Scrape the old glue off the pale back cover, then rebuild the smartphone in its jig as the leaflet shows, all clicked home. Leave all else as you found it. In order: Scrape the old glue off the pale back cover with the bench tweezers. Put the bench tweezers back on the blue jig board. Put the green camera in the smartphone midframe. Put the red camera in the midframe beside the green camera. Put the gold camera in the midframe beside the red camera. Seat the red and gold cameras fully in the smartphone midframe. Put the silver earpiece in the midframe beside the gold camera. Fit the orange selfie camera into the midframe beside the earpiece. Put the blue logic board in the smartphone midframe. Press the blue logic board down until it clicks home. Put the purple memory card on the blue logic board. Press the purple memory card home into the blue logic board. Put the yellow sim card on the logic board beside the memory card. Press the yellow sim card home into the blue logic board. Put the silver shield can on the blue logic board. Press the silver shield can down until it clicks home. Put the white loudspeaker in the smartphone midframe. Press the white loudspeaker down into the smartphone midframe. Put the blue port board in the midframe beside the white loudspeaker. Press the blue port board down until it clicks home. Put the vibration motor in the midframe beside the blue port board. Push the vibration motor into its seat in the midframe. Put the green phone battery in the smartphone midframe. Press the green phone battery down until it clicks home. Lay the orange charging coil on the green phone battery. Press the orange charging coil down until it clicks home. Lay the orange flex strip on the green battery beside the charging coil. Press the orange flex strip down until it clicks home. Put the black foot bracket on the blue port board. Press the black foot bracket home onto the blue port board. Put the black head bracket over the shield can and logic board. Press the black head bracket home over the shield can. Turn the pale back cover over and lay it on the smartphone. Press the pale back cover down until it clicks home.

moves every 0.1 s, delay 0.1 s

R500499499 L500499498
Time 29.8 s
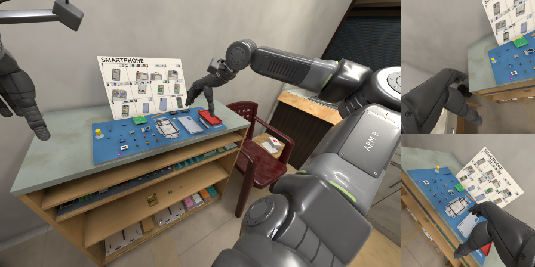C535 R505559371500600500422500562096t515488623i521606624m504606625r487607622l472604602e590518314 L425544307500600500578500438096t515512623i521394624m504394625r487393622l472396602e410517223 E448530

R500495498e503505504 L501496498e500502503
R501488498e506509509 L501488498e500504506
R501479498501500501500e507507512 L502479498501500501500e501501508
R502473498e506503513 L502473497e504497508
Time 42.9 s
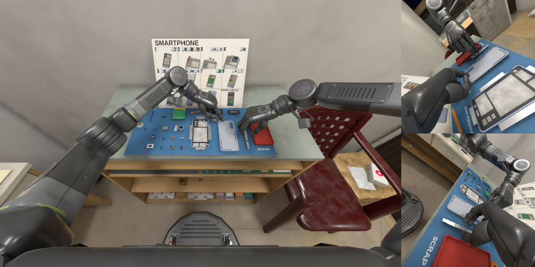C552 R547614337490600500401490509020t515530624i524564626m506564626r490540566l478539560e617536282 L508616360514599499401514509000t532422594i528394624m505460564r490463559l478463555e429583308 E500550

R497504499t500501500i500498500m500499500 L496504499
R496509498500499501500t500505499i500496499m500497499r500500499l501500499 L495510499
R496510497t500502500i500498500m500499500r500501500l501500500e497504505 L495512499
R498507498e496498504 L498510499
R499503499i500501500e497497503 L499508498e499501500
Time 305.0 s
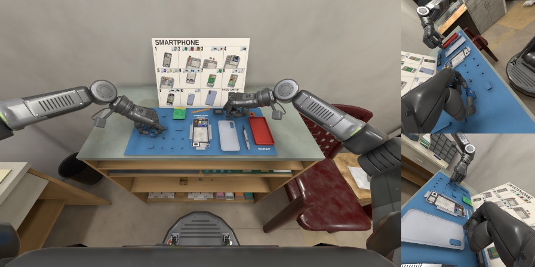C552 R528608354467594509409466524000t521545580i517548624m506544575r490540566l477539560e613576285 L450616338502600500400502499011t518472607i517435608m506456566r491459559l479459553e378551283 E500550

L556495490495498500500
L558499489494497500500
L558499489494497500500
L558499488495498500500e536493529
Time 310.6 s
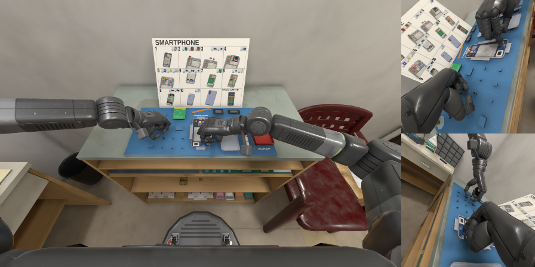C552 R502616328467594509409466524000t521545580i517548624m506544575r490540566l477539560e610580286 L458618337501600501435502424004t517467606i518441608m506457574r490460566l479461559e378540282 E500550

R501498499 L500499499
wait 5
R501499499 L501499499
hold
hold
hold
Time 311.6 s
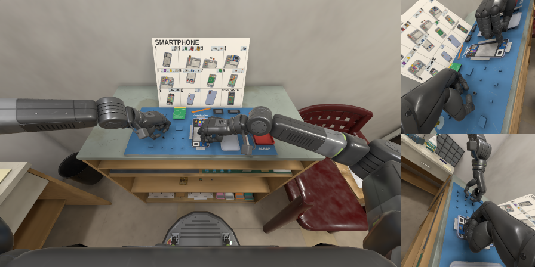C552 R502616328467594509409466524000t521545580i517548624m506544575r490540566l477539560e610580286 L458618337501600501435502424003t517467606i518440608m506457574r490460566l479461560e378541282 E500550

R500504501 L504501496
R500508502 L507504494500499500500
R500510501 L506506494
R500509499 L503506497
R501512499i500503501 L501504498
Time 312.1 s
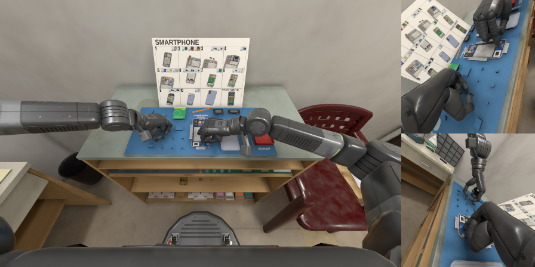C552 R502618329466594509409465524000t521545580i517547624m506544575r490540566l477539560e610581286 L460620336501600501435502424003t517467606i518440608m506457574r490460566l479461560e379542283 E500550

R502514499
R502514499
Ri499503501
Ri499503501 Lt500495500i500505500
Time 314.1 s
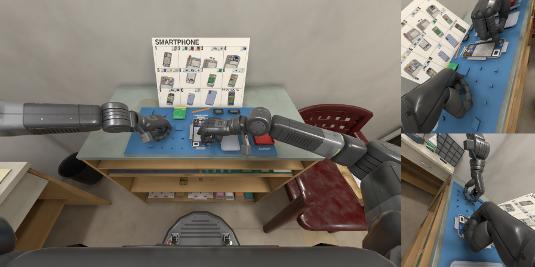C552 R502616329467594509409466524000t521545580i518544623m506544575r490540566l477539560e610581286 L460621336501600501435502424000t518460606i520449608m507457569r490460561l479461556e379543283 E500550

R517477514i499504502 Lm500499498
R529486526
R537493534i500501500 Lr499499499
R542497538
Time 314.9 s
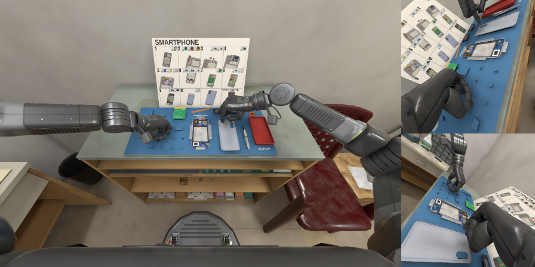C552 R524607349467594509409465524000t521545580i517547624m506544575r490540566l477539560e614576284 L460621336501600501435502424000t518460606i519449608m507456567r490458559l478460554e379543283 E500550

R508502507i500502501
Ri500502501
R500499499
hold
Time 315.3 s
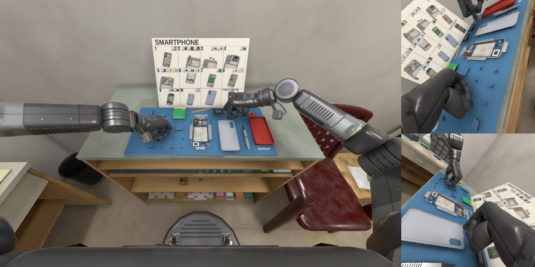C552 R528608354467594509409466524000t521545580i518548624m506544575r490540566l477539560e613577285 L460621336501600501435502424000t518460606i519449608m507456567r490458559l478460554e379543283 E500550

hold
Lt500499499i500500499m500500502r500500502l501500501
L500499500t500503500i499494500m500499503r501502503l501501504
Lt500506501i499491500m500501507r500501506l500501504
Lt500506501i499492500r500501505l500500503
Lr500499503l500500502
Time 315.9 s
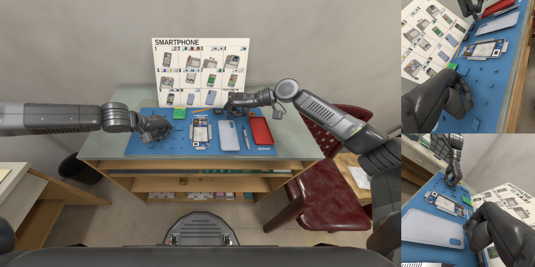C552 R529608354467594509409466524000t521545580i518548625m506544575r490540566l477539560e613576285 L460621336501600501435502424000t517463606i519445608m507455570r490460562l479461557e379543283 E500550

Lt500503500r500500502
Ll500500501
L500499499t500502500l500500501
L498496500t500500501
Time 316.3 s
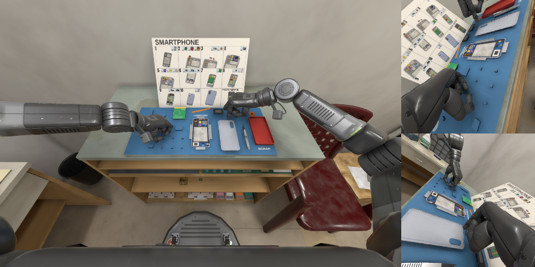C552 R529608354467594509409466524000t521545580i518548625m506544575r490540566l477539560e613576285 L460621336501600501435502424003t517467606i518440608m507457574r490460566l478460559e379543283 E500550

L497492502t500499500
L496490503t500499500
L496491502
L497494501
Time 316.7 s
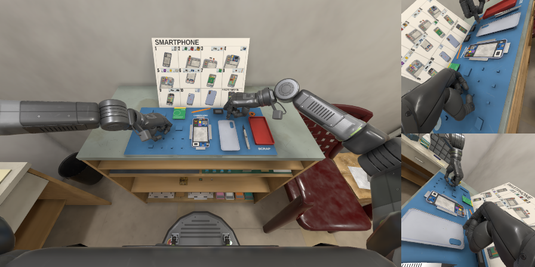C552 R529608354467594509409466524000t521545580i518548625m506544575r490540566l477539560e613576285 L459619337501600501435502424003t517467606i518440608m507457574r490460566l478460559e379541283 E500550

hold
hold
hold
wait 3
L498493499500496500500
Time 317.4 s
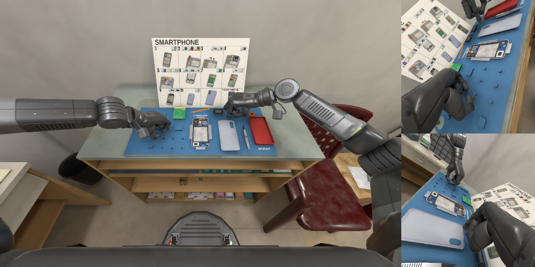C552 R529608354467594509409466524000t521545580i518548625m506544575r490540566l477539560e613576285 L459617337501600501435502424003t517467606i518440608m507457574r490460566l478460559e378541282 E500550

L496489498500491500500
L494490498500482501500
L493496497500476501500e500501501
L493500498500475500500
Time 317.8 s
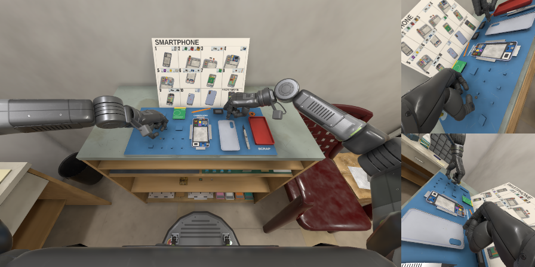C552 R529608354467594509409466524000t521545580i518548625m506544575r490540566l477539560e613576285 L457615337500600501449501414003t517467606i518440608m507457574r490460566l478460559e377541281 E500550

L494503498500479500500
L496509498500487500500
L498514499
L499512499
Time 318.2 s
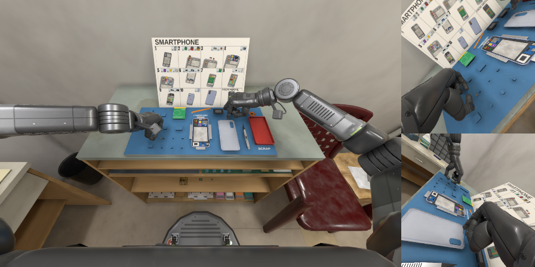C552 R529608354467594509409466524000t521545580i518548625m506544575r490540566l477539560e613576285 L455617336500600501471501404003t517467606i518440608m507457574r490460566l478460559e378543282 E500550

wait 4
L500499499
hold
hold
L504503498501499500500
L507507496
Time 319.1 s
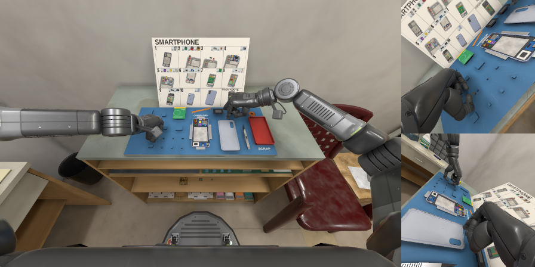C552 R529608354467594509409466524000t521545580i518548625m506544575r490540566l477539560e613576285 L455619336500600501471501404003t517467606i518440608m507457574r490460566l478460559e378544283 E500550

L506510496
L503509498
hold
L500502499
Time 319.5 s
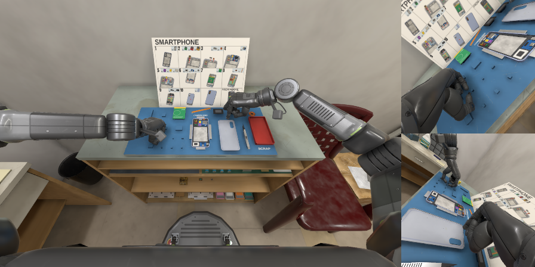C552 R529608354467594509409466524000t521545580i518548625m506544575r490540566l477539560e613576285 L456623336500600502472502404003t517467606i518440608m507457574r490460566l478460559e380547285 E500550

hold
Lt500496500i500505500
hold
hold
Lt500497500i500505500
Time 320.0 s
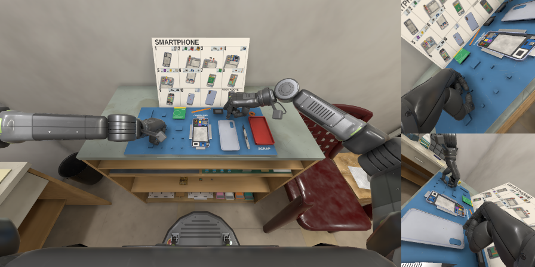C552 R529608354467594509409466524000t521545580i518548625m506544575r490540566l477539560e613576285 L457623336500600502472502404000t517465606i518443608m507457574r490460566l478460559e380547285 E500550

hold
Lt500503500i500502500
Lt500500499i500502499r500500499
Lt501499498i501503498m500500497r500500497l501500498
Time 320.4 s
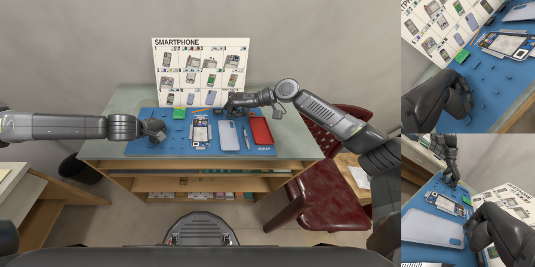C552 R528608354467594509409466524000t521545580i518548625m506544575r490540566l477539560e613576285 L457623336500600503472502404000t517464607i519445608m507457574r490460566l478460559e380547285 E500550

Lt501497498i501503498
Lm500500497r500500497l501500497
Li500503499m500500497r500500497
Lm500500497l500500498
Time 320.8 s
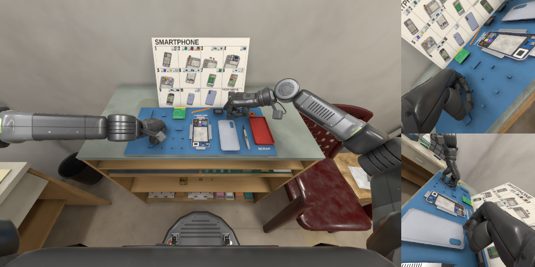C552 R529608354467594509409466524000t521545580i518548625m506544575r490540566l477539560e613576285 L457623336500600502472502404000t518464605i519445607m507457571r490460563l479460557e380547285 E500550

Lm500500497r500500497l500500498
L499499499m500500497r500499498l500500498
L499495499
L499491499m500499498r500499499l500499498
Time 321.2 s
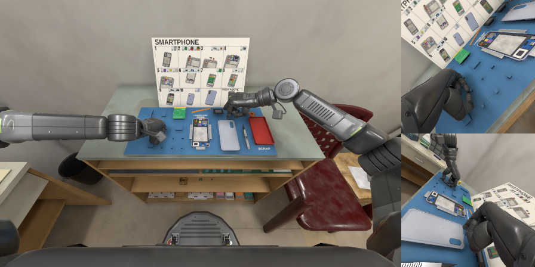C552 R529608354467594509409466524000t521545580i518548625m506544575r490540566l477539560e613576285 L456623336500600502472502404000t518464606i519445608m507457567r490460560l479460554e380547285 E500550

L501490499500498500500
L502493498500495500500t500497499i501503498r500499499
L503496499500492500500
L503497499500489500500e508499509
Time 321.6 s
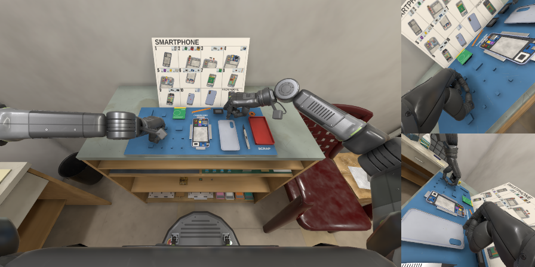C552 R529608354467594509409466524000t521545580i518548625m506544575r490540566l477539560e613576285 L457620336500600502476502403000t518464606i519446608m507456565r490459559l478459553e380546285 E500550

L503499499500487500500
L504499498500486500500
L504500498500486500500
L504498499500487500500
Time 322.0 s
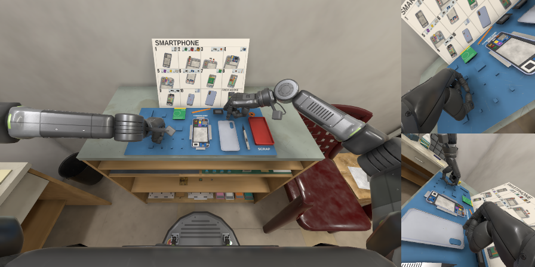C552 R529609354467594509409466524000t521545580i518548625m506544575r490540566l477539560e613577285 L458621336500600502493502400000t518464606i519446607m507456565r490458559l478459553e383547289 E500550

L502499499500490500500
L501500499500492500500e509498508
L501502499
L501503499500498500500
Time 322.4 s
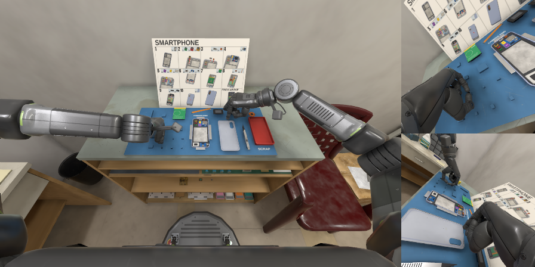C552 R529609354467594509409466524000t521545580i518548625m506544575r490540566l477539560e613576285 L459621335500600502507502400000t518464606i519446607m507456565r490458559l478459553e387547293 E500550

hold
Lt500498499i500502499
Lt500499500i500501500
Lt500501500i500499500
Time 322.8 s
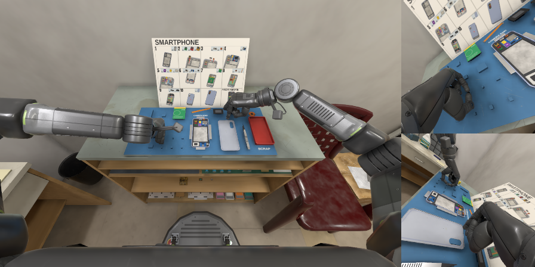C552 R529608354467594509409466524000t521545580i518548625m506544575r490540566l477539560e613576285 L459621335500600502508502400000t518464606i519446607m507456565r490458559l478459553e388547293 E500550

Lt500502500i500498500
Lt500503500i500497500
Lt500506502i499493500m500501503r500500502l500500502
Lt500506500i499492500m500501505r500502503
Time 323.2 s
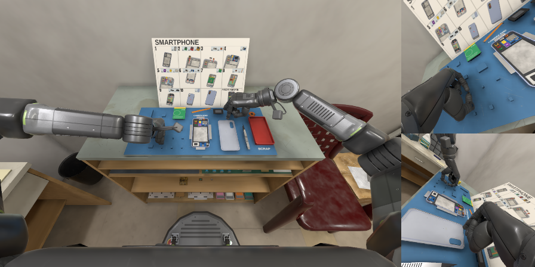C552 R529608354467594509409466524000t521545580i518548625m506544575r490540566l477539560e613576285 L459621335500600502508502400001t518466606i519443608m507456565r490458559l478459553e388547293 E500550

Lt500504500m500500506r500502504l501502503
Lm499500505r500502503l501502503
Li499499500m499500504r500500502l501501503
Lr500500502l500500502
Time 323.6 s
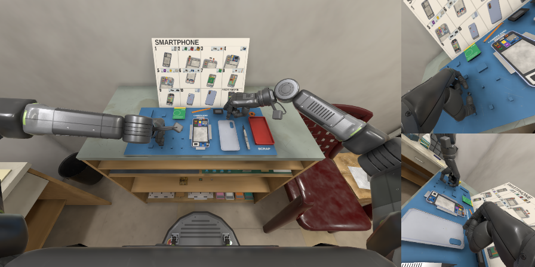C552 R529608354467594509409466524000t521545580i518548625m506544575r490540566l477539560e613576285 L459621335500600502508502400009t518471606i518436608m506456572r490461563l479461556e388547293 E500550

Ll500500502
Lr500500502l500500502
hold
hold
Lr500499501
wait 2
L500499498
L500499496
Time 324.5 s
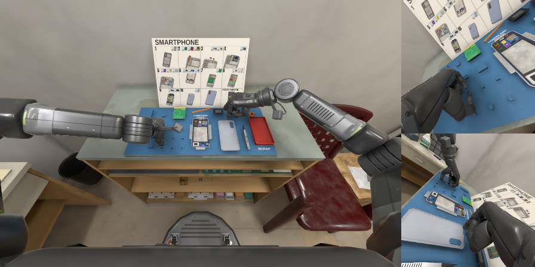C552 R529608354467594509409466524000t521545580i518548625m506544575r490540566l477539560e613576285 L459621335500600502508502400010t518471606i518436608m506457574r490460566l479461559e388547293 E500550

L500499491
L500499485
L500498482
L499497483t500498500i500503500
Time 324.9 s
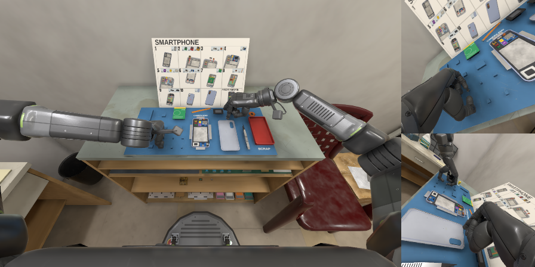C552 R529608354467594509409466524000t521545580i518548625m506544575r490540566l477539560e613576285 L459621331500600502508502400010t518471606i518436608m506457574r490460566l479461559e387548293 E500550

L499495489500503500500t500499500i500501500
L500493496500508500500t500496499i500503499m500500498r500500497l500500498
L501494501500516500500t500497500i500503500m500500501r499500500l500500501
L501496502500524500500t500499499i500502499m501500500r499500500l501500500e485494483
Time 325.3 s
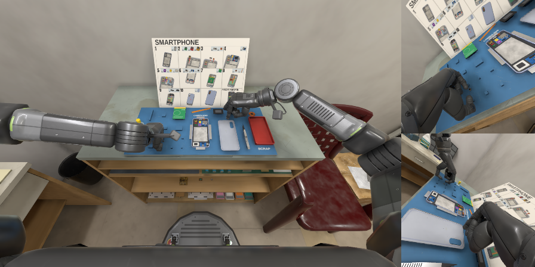C552 R529608354467594509409466524000t521545580i518548625m506544575r490540566l477539560e613577285 L459620328500600502501502400006t518469606i518437607m506457573r490460565l479461559e385547291 E500550

L500498502500528500500t500500501i500501501m500500502l500500501e484493481
L500498503500530500500t500501500i500501500
L500499503500530500500t500498499i500503499m500500498r500500498l500500498
L500498504500530500500t499500500i500501500m500499500r501500500l501500500e492489489
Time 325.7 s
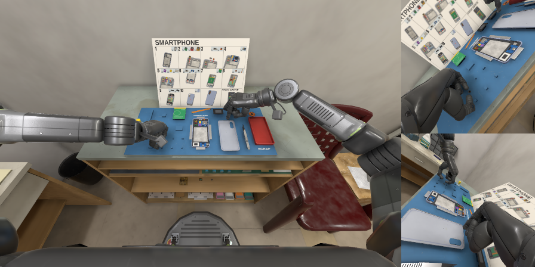C552 R529609354467594509409466524000t521545580i518548625m506544575r490540566l477539560e613577285 L460619330500600501463501407005t518468606i518439608m506457574r490460566l479461559e379545285 E500550

Re500500500 L500498503500530499500t500498499i500503499m500499499r500500499l500500499e496487492
L500498503500531499500t500500501i500499501m500500502r500500501l500500501e498492494
Re500500500 L501498503500530500500r500500501e498499497
L501499503500529500500m500500501e500503502
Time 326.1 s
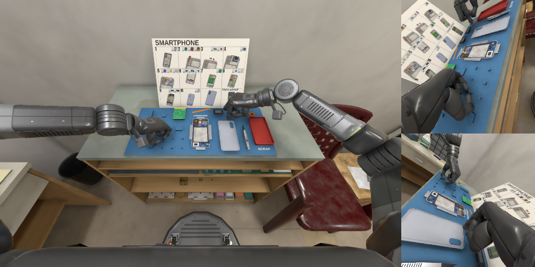C552 R529609354467594509409466524000t521545580i518548625m506544575r490540566l477539560e613577285 L460619331501600501429501430003t518466606i518440608m506457574r490460565l478461559e377541281 E500550

L501499503500529500500e502509504
L501497504501529500500
L501499503500530500500
L501498502500530499500
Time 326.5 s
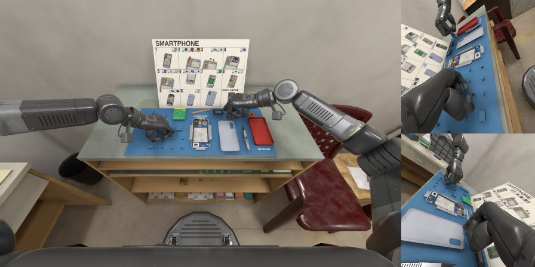C552 R529609354467594509409466524000t521545580i518548625m506544575r490540566l477539560e613577285 L460619333501600501408501462004t518467606i518439608m506457574r490460566l479461559e378544282 E500550

L501498502500527499500
L501498501500522499500
L501499500500514500500
L501499499
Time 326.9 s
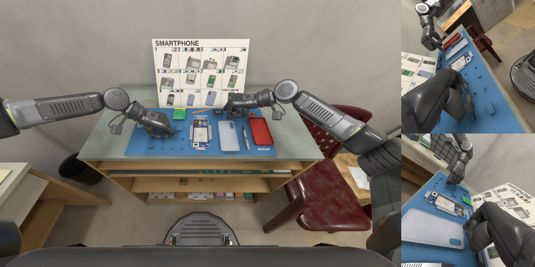C552 R529609354467594509409466524000t521545580i518548625m506544575r490540566l477539560e613577285 L460619334502600500400502495004t518467606i518439608m506457574r490460566l479461559e380550286 E500550

hold
L500499499
hold
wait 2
L500504495
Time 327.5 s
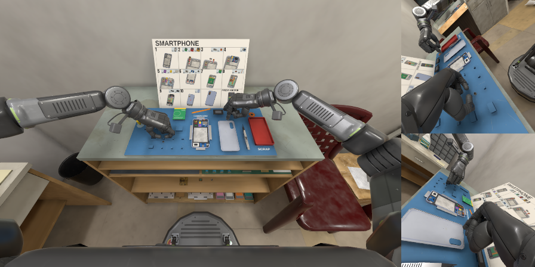C552 R529609354467594509409466524000t521545580i518548625m506544575r490540566l477539560e613577285 L461619334502600500400502497004t518467606i518439608m506457574r490460566l479461559e381550287 E500550

L500509492
L500512492
L500509496
L499505498
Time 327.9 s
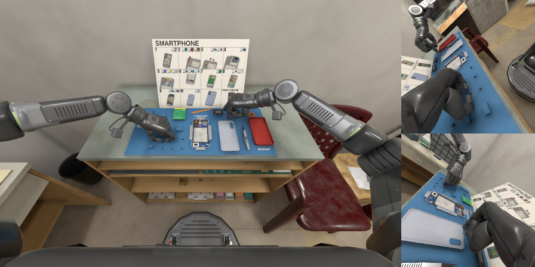C552 R529609354467594509409466524000t521545580i518548625m506544575r490540566l477539560e613577285 L461623332502600500400502497004t518467606i518439608m506457574r490460566l479461559e380552286 E500550

hold
hold
Lt500497500i500503500
Lt500495500i500505500
Li501505500
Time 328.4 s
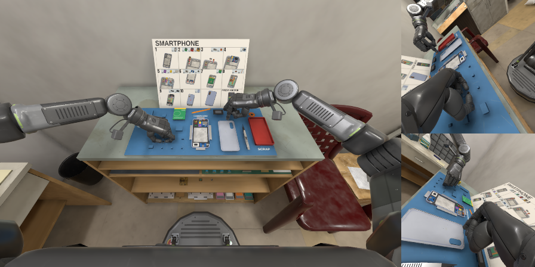C552 R529609354467594509409466524000t521545580i518548625m506544575r490540566l477539560e613577285 L460624332502600500400502497002t518466606i518441608m506457574r490460566l479461559e380552286 E500550

Li501506500
Li501505499
Lt500502499i500502498
Lt500500498i500502497m500500497r500500498l500500498
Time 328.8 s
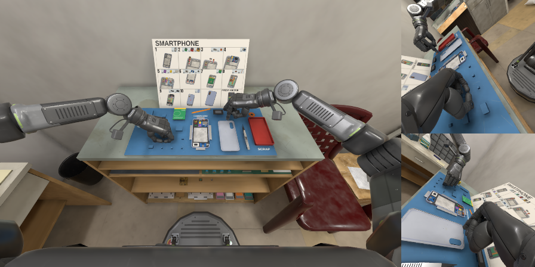C552 R529609354467594509409466524000t521545580i518548625m506544575r490540566l477539560e613577285 L460624332502600500400502497000t517463607i519445609m506457574r490460566l479461559e380552286 E500550

Lr500500497l501500497
Lt500497499i500502500m500500497
Lm500500497r500500497l501499498
Lm500500497l500499498
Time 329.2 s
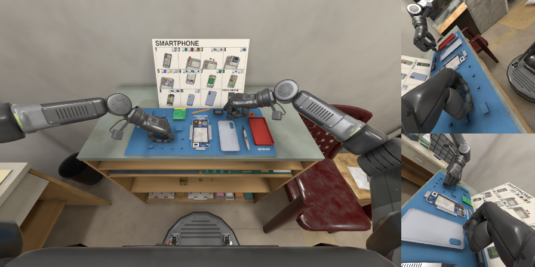C552 R529609354467594509409466524000t521545580i518548625m506544575r490540566l477539560e613577285 L460624332502600500400502497000t517464606i519446608m506456571r490460563l479461557e380552286 E500550

Lr500499498
L500493499
L501482499
L509475499499496499500
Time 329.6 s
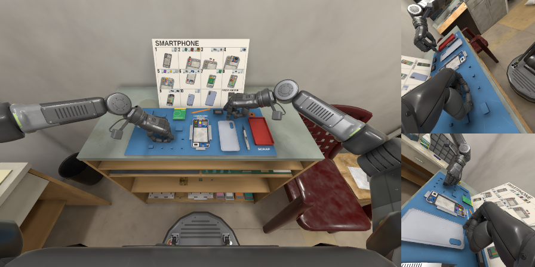C552 R529609354467594509409466524000t521545580i518548625m506544575r490540566l477539560e613577285 L460622332502600500400502497000t517464606i519446608m507456568r490459561l479460555e380552286 E500550

L522478498497489499500e505484506
Re501499501 L537487497495481498500e514481515
L549494496493475498500e523478522
L552497496493473497500e531475526
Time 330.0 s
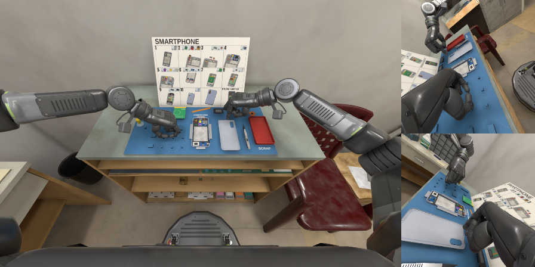C552 R528608354467594509409466524000t521545580i518548625m506544575r490540566l477539560e613576285 L470614331504600495402503479000t517464606i519446608m507456568r490459561l479460555e383546288 E500550

L548500495493474497500e533476525
L544500495493476497500e531486523
Re500499500 L543499496494477497500t501497499i501503499e527502520
L543500496494477497500e524520520
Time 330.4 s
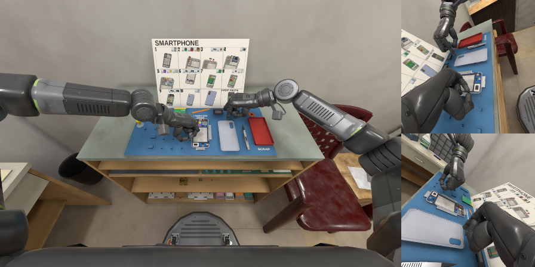C552 R528609354467594509409466524000t521545580i518548625m506544575r490540566l477539560e613576285 L489615330510599488415502448000t517464606i519446608m507456568r490459561l479460555e394538298 E500550

L539500497494478497500e523527518
L532502498495481497500t501496498i500503498m500500499r500499499l500500499
L522505498497486498500t501497498
L511510498
